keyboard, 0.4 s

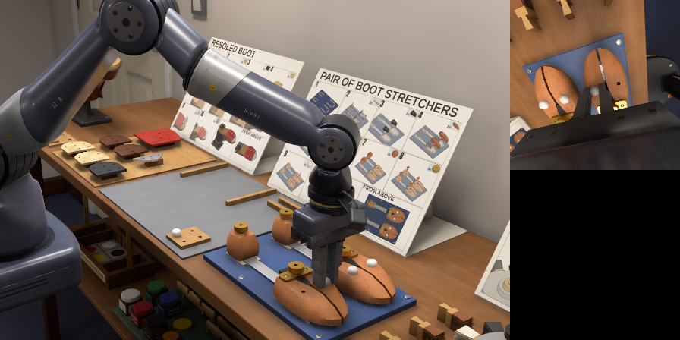R 120 521 888, 0 100 -1, -81 -1 -58, 16. Base. Camera 577, 1 36 93, 100 -2 0

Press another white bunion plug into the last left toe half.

> z10
